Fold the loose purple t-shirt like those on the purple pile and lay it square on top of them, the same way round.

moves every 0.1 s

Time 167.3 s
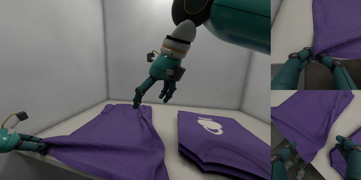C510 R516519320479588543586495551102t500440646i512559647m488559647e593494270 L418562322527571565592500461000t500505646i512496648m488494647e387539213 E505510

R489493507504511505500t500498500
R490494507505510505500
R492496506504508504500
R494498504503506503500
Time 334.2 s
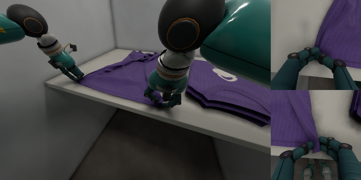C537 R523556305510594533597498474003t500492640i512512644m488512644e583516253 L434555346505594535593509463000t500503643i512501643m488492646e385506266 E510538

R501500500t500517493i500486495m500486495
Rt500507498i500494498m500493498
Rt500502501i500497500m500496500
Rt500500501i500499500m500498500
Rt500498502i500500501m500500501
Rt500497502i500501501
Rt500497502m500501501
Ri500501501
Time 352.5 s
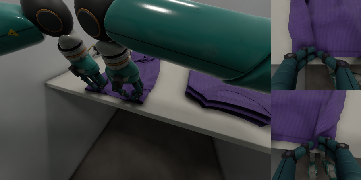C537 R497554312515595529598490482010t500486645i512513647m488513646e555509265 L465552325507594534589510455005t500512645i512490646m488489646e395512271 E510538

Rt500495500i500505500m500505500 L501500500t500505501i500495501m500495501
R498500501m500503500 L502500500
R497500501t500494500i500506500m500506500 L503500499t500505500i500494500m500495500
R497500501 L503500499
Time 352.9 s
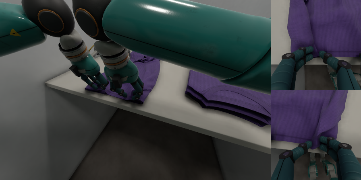C537 R496554312515595529598490482020t500481645i512518647m488518646e555509265 L466552325507594534589510455015t500517646i512485647m488485647e396512271 E510538

R497501502t500495500i500506500m500506500 L504500499t500505500i500494500m500495500
R496500502i500504500 L504500499i500496500m500496500
R497500501 L503500499
R497500500 L503500499
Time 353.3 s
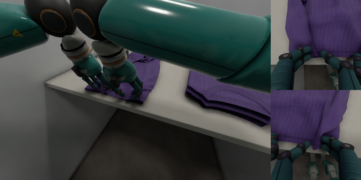C537 R495554313515595529598490482028t500477645i512522647m488522646e553509265 L467552324507594534589510455023t500521646i512480647m488481647e397512271 E510538

Rt500499500 L502500499
R499500500
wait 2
R500497500 L500497500e501502499
R500493500t500499500i500501500m500501500 L500493500t500501500i500499500m500499500
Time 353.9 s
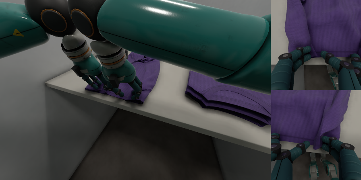C537 R494554313515595529598490482029t500476645i512522647m488522646e553509265 L467551324507594534589510455023t500521646i512480647m488480647e397513271 E510538

R500488501 L500488500
R500485501t500498500 L500484500t500502500
R500482500i500501500m500501500 L501482500i500499500m500499500
R500480500 L501480500t500503500i500499500m500499500
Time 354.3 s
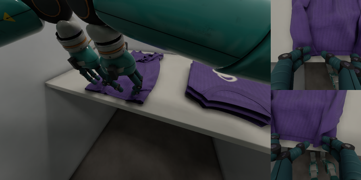C537 R494548313515595529598490482031t500475645i512523647m488523647e553506266 L467545324507594535589510455025t500521646i512479647m488479647e397511273 E510538

R501480500502500500500e502491506 L500480500501501498500m500499500
R501480501503499501500t500498500i500501500m500501500e505491506 L500481501502501497500t500503500i500499500m500499500
R502481502504499501500 L499482503503500497500i500499500m500499500
R504481503504499501500 L499481505503500497500t500502499i500499500m500499500
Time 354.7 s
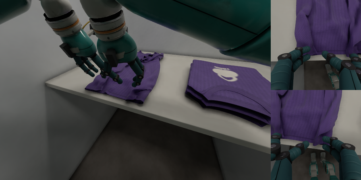C537 R495539313513593533598492483033t500474645i512524647m488524647e555503269 L467537325510592537589508455029t500524646i512478647m488478647e396508275 E510538

R506482503504499500500t500501500 L498482506503501497500t500501500i500499500m500499500
R507482504504499500500t500501500 L498483507503501497500i500498500m500498500
R507482505505499501500 L497483508503501497500i500499500m500499500
R508483506505499501500t500499500i500501500m500501500 L497483510503500497500i500499500m500499500e498496501
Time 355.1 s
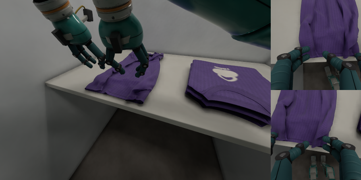C537 R498531315512591540599494484033t500474645i512524647m488524647e558501270 L467529327515590541589506454031t500525646i512477647m488477647e394504275 E510538

R510483506504499501500t500499500 L497484511503500497500i500499500m500499500e499497501
R512483507504499501500 L497485512503501497500
R512484508504499500500 L496484514503501497500i500499500m500499500
R513484510505499500500 L496485515503501497500t500501500i500499500m500499500
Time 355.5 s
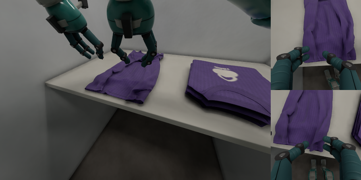C537 R502523318510588545599496485035t500473645i512525647m488525647e563498271 L465522333520588544588504453032t500525646i512476647m488476647e393502276 E510538

R514484510505499501500e516491502 L496485516503501497500i500499500
R515485511504499501500 L496486517503500497500t500502500i500498500m500498500
R516485511504499501500 L495487518503500497500t500501500i500499500m500499500
R516486511504499501500t500499500i500501500m500501500 L495488518503501497500t500501500i500499500m500499500
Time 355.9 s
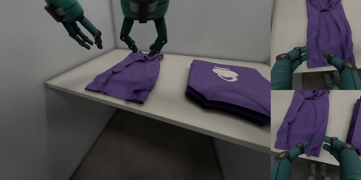C537 R509516323508585552599498486035t500473645i512525647m488525647e569495271 L464516340524585548588502453035t500527646i512474647m488474647e392500277 E510538

R515488511504499501500 L495489517502501498500
R514490511504499500500 L496490516502500498500
R511492508503499500500 L496493512502500498500
R508494505 L497496508
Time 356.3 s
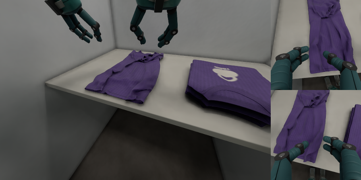C537 R515512327507582556599500488036t500473646i512526647m488526647e575493270 L462511347527582550588500452036t500527646i512474647m488474647e392497278 E510538

L499499504501500499500
R501500501501500500500 L500500502
hold
hold
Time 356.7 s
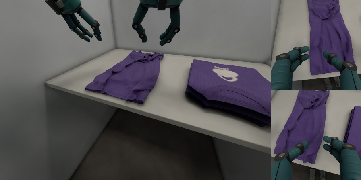C537 R516511328507582557599500488037t500473646i512526647m488526647e576493270 L462511348528582550588500452036t500527646i512474647m488474647e392497278 E510538

R499500499499498500500 L500500498499498500500
R498500497498497499500 L500500496498496500500
R497500495498495498500 L500500495497493499500
R496501494498493498500 L499500493496491499500
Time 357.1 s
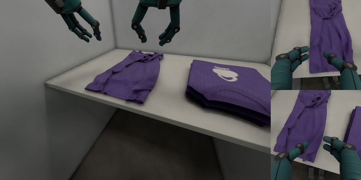C537 R515511327505583556600499493037t500473646i512526647m488526647e576492270 L462511347526583550590498457036t500527646i512474647m488474647e393497278 E510538

R495502493497491498500 L499501492495489498500e506504502
R494502492497490498500 L499502491494488498500
R494502492497490497500 L499503491494487498500
R494503493496490497500e502496501 L499502491494487498500t500501500i500499500m500499500
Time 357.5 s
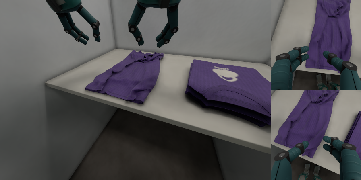C537 R512512324501585553600495507037t500473646i512526647m488526647e576492270 L461512343519586547596492474036t500527646i512474647m488474647e395499279 E510538

R494504493496490497500e502496501 L499503491494487498500e502497503
R495505493496490497500e501498501 L499504492494487498500e498491504
R495505493497490497500e501499500 L499505492494487498500e496488504
R495505494497490498500 L499505493494487498500e497488504
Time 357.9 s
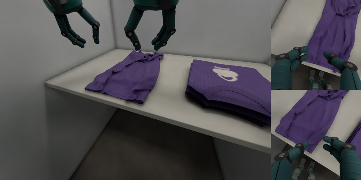C537 R510514320497588547597491522037t500473646i512526647m488526647e577491271 L460514339513590542599488495037t500528646i512473647m488473647e395496281 E510538

R495506494496490498500 L499505493494487498500e498488503
R496508494496490497500 L499506493494487498500e498489503
R495507494497490497500 L499506493494487498500e498489503
R496508495496490497500 L499508494494487498500e498491503
